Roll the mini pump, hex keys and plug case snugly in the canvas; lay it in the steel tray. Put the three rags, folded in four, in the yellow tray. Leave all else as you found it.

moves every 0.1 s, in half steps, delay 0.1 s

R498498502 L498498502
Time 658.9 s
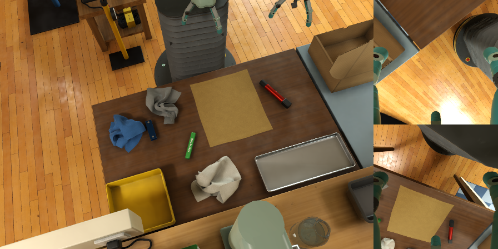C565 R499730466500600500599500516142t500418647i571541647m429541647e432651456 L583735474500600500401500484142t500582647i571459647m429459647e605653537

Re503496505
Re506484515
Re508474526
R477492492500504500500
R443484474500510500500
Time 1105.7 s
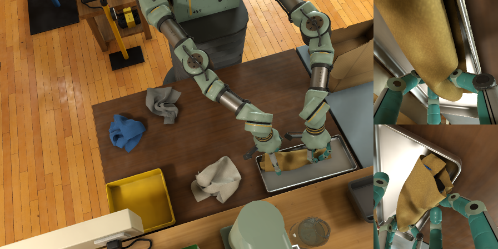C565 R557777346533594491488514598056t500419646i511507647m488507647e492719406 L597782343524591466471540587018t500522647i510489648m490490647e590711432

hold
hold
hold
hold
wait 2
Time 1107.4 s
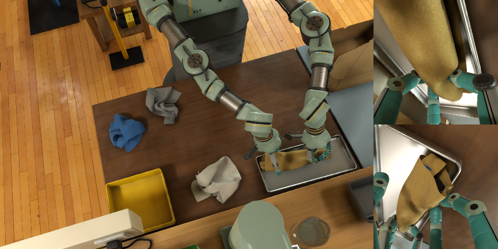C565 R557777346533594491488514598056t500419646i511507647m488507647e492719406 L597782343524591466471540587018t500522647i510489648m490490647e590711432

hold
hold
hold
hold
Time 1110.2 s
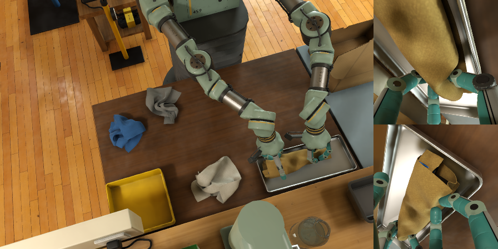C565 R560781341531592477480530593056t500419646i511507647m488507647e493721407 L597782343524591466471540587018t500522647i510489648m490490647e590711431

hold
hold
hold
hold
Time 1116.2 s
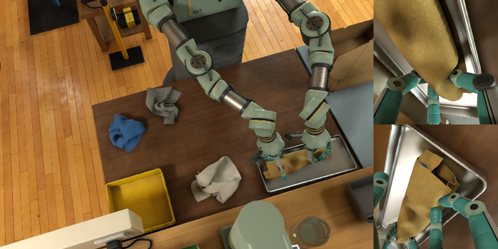C565 R560781340531592475479532592056t500419646i511507647m488507647e493722407 L597782343524591466471540587018t500522647i510489648m490490647e590711432

hold
hold
hold
hold
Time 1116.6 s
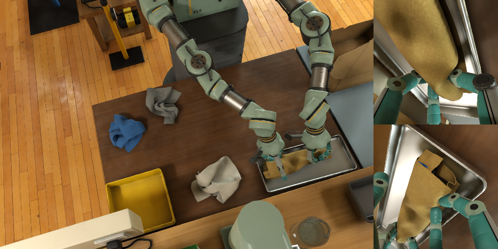C565 R560781340531592475479532592056t500419646i511507647m488507647e493722407 L597782343524591466471540587018t500522647i510489648m490490647e590711432

hold
hold
hold
hold
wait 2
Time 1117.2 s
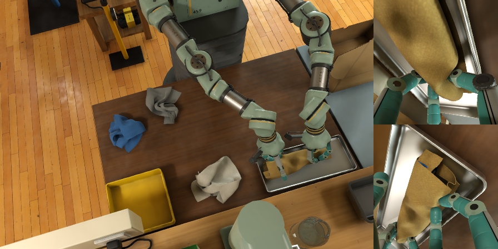C565 R560781340531592475479532592056t500419646i511507647m488507647e493722407 L597782343524591466471540587018t500522647i510489648m490490647e590711432

hold
hold
hold
hold
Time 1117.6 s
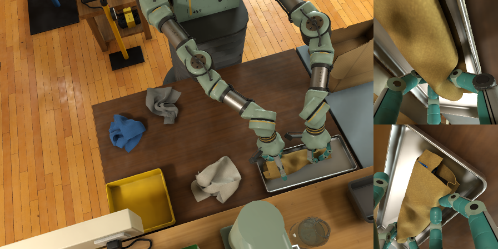C565 R560781340531592475479532592056t500419646i511507647m488507647e493722407 L597782343524591466471540587018t500522647i510489648m490490647e590711432

hold
hold
hold
hold
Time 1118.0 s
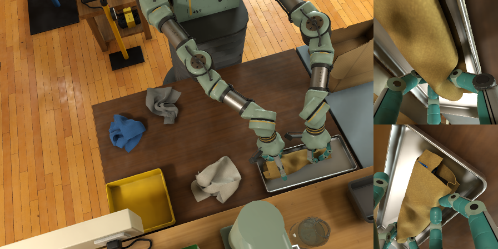C565 R560781340531592475479532592056t500419646i511507647m488507647e493722407 L597782343524591466471540587018t500522647i510489648m490490647e590711432

hold
hold
hold
hold
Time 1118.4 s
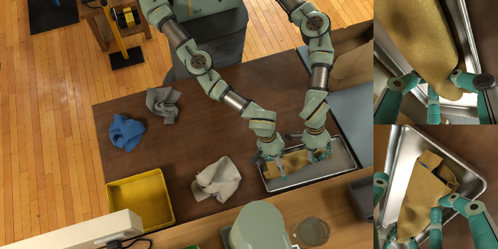C565 R560781340531592475479532592056t500419646i511507647m488507647e493722407 L597782343524591466471540587018t500522647i510489648m490490647e590711432

hold
hold
hold
hold
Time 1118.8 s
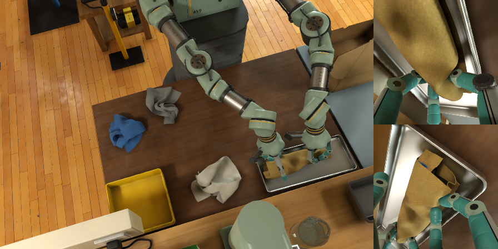C565 R560781340531592475479532592056t500419646i511507647m488507647e493722407 L597782343524591466471540587018t500522647i510489648m490490647e590711432

hold
hold
hold
hold
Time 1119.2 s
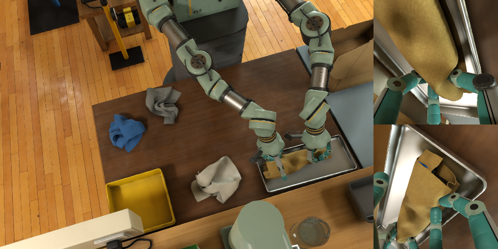C565 R560781340531592475479532592056t500419646i511507647m488507647e493722407 L597782343524591466471540587018t500522647i510489648m490490647e590711432

hold
hold
hold
hold
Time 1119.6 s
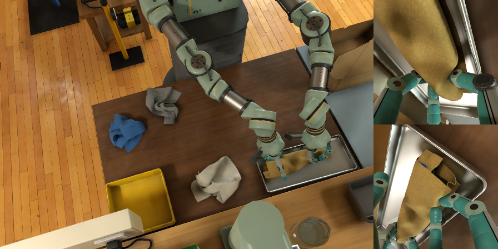C565 R560781340531592475479532592056t500419646i511507647m488507647e493722407 L597782343524591466471540587018t500522647i510489648m490490647e590711432

hold
hold
hold
hold
hold
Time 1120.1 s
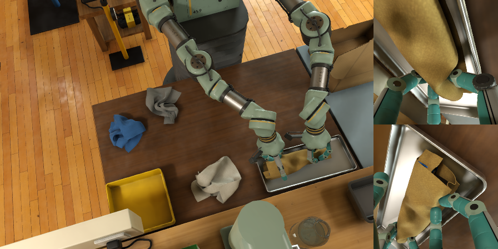C565 R560781340531592475479532592056t500419646i511507647m488507647e493722407 L597782343524591466471540587018t500522647i510489648m490490647e590711432

hold
hold
hold
hold
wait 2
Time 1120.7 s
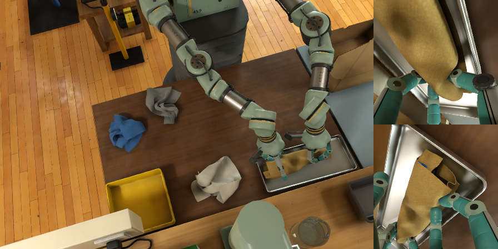C565 R560781340531592475479532592056t500419646i511507647m488507647e493722407 L597782343524591466471540587018t500522647i510489648m490490647e590711432

hold
hold
hold
hold
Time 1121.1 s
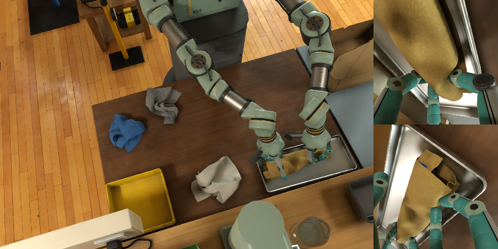C565 R560781340531592475479532592056t500419646i511507647m488507647e493722407 L597782343524591466471540587018t500522647i510489648m490490647e590711432

hold
hold
hold
hold
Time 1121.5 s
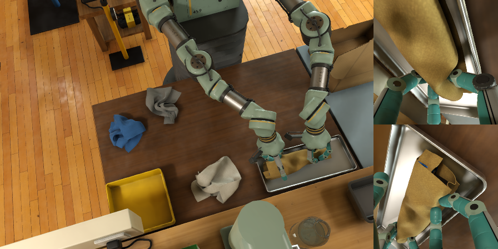C565 R560781340531592475479532592056t500419646i511507647m488507647e493722407 L597782343524591466471540587018t500522647i510489648m490490647e590711432

hold
hold
hold
hold
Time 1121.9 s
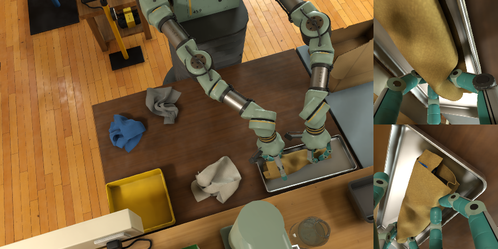C565 R560781340531592475479532592056t500419646i511507647m488507647e493722407 L597782343524591466471540587018t500522647i510489648m490490647e590711432

hold
hold
hold
hold
hold
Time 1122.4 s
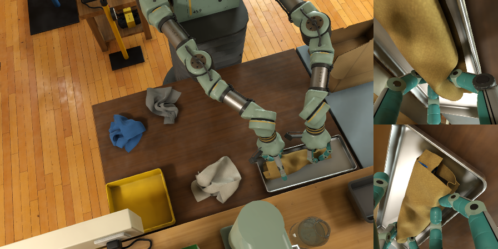C565 R560781340531592475479532592056t500419646i511507647m488507647e493722407 L597782343524591466471540587018t500522647i510489648m490490647e590711432

hold
hold
hold
hold
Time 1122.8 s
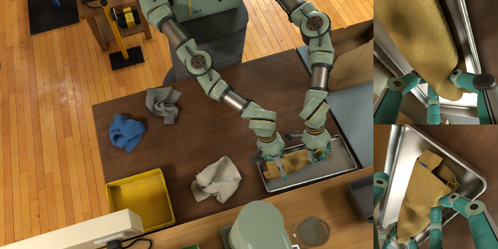C565 R560781340531592475479532592056t500419646i511507647m488507647e493722407 L597782343524591466471540587018t500522647i510489648m490490647e590711432

hold
hold
hold
hold
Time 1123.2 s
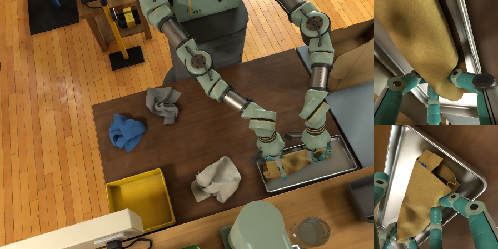C565 R560781340531592475479532592056t500419646i511507647m488507647e493722407 L597782343524591466471540587018t500522647i510489648m490490647e590711432

hold
hold
hold
hold
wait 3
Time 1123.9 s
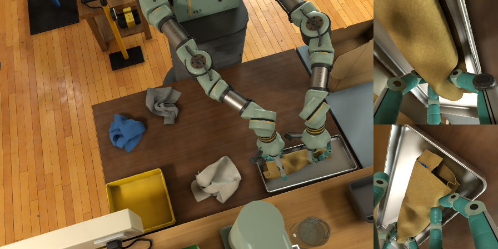C565 R560781340531592475479532592056t500419646i511507647m488507647e493722407 L597782343524591466471540587018t500522647i510489648m490490647e590711432

hold
hold
hold
hold
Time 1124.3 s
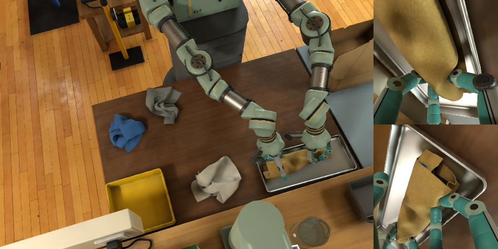C565 R560781340531592475479532592056t500419646i511507647m488507647e493722407 L597782343524591466471540587018t500522647i510489648m490490647e590711432

hold
hold
hold
hold
hold
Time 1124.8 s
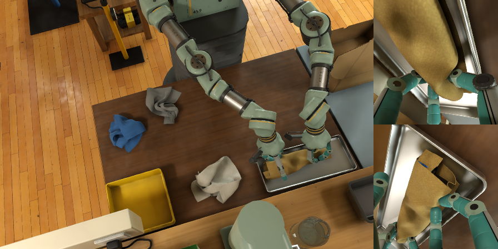C565 R560781340531592475479532592056t500419646i511507647m488507647e493722407 L597782343524591466471540587018t500522647i510489648m490490647e590711432

hold
hold
hold
hold
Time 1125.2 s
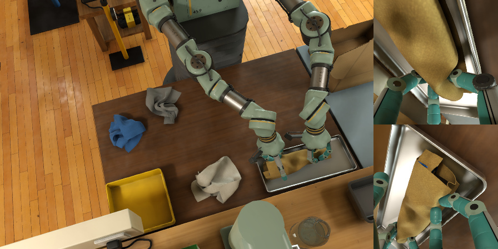C565 R560781340531592475479532592056t500419646i511507647m488507647e493722407 L597782343524591466471540587018t500522647i510489648m490490647e590711432

hold
hold
hold
hold
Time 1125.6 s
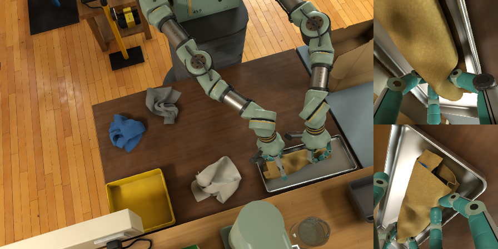C565 R560781340531592475479532592056t500419646i511507647m488507647e493722407 L597782343524591466471540587018t500522647i510489648m490490647e590711432

hold
hold
hold
hold
hold
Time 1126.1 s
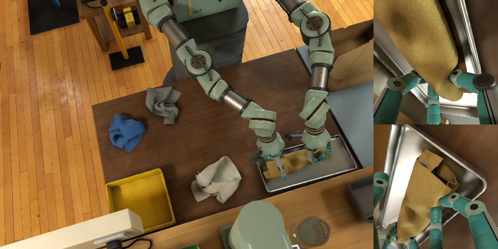C565 R560781340531592475479532592056t500419646i511507647m488507647e493722407 L597782343524591466471540587018t500522647i510489648m490490647e590711432

hold
hold
hold
hold
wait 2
